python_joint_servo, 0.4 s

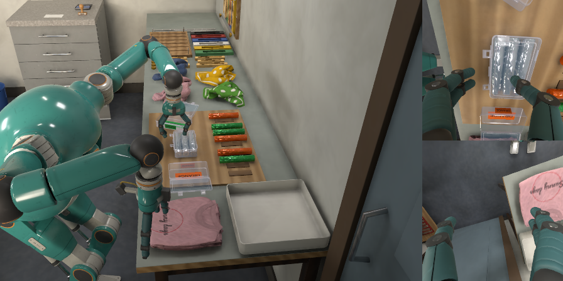R joints 152 98 -103 101 -69 99 122, 475 -380 221, 0 0 -100, 0 100 0, 126, tips 0 -75 146, 12 74 147, -12 74 147. L joints 110 99 -72 136 -78 83 78, 380 272 86, 0 -1 -100, 97 25 -1, 62, tips 0 40 146, 12 -39 147, -12 -39 147. Torso joints 326. Base. Camera 695 -1035 933, -10 83 -55, 99 14 2
right.servo_j([2.646, 1.718, -1.804, 1.765, -1.200, 1.726, 2.133])
right.gripper.move(0.126)
right.move_thumb(0.000, -0.075, 0.146)
right.move_index(0.012, 0.074, 0.147)
right.move_middle(-0.012, 0.074, 0.147)
left.servo_j([1.925, 1.728, -1.257, 2.373, -1.358, 1.451, 1.357])
left.gripper.move(0.062)
left.move_thumb(0.000, 0.040, 0.146)
left.move_index(0.012, -0.039, 0.147)
left.move_middle(-0.012, -0.039, 0.147)
torso.move(0.326)
base.move(0.000, 0.000, 0.000)

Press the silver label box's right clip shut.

right.servo_j([2.647, 1.718, -1.803, 1.765, -1.200, 1.727, 2.134])
left.servo_j([1.931, 1.618, -1.271, 2.261, -1.387, 1.466, 1.345])
left.gripper.move(0.104)
left.move_thumb(0.000, 0.062, 0.146)
left.move_index(0.012, -0.060, 0.146)
left.move_middle(-0.012, -0.060, 0.147)
